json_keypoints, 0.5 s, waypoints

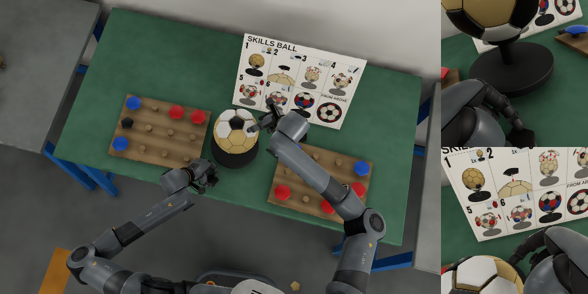R 640 17 1024, -7 69 -72, 68 -49 -54, 40, tips 17 8 123, 27 85 125, 6 44 75, -13 40 66. L 503 153 801, -13 -38 -92, -98 20 6, 13, tips 17 -25 124, 25 -64 125, 6 -44 68, -13 -42 61. Base. Camera 103 66 2334, 32 4 -95, 13 -99 0
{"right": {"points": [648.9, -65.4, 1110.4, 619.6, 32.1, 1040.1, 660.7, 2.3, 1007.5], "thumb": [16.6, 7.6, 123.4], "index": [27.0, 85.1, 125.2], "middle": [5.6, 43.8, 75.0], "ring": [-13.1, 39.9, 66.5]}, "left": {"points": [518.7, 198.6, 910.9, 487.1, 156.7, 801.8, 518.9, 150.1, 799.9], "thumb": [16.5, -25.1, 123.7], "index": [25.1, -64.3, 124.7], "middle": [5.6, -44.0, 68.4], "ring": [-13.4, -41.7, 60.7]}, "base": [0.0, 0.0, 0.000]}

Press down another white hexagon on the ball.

{"right": {"points": [706.7, -58.7, 1113.3, 651.9, 35.0, 1053.9, 689.7, 11.8, 1013.1], "thumb": [16.7, 8.2, 124.1], "index": [27.7, 85.3, 125.2], "middle": [5.6, 43.8, 75.1], "ring": [-13.3, 40.3, 65.8]}, "left": {"points": [518.9, 198.8, 910.6, 493.3, 155.6, 801.2, 512.9, 151.6, 800.0], "thumb": [17.3, -28.1, 123.3], "index": [25.1, -61.3, 123.9], "middle": [5.6, -44.0, 67.9], "ring": [-13.4, -41.7, 60.8]}}
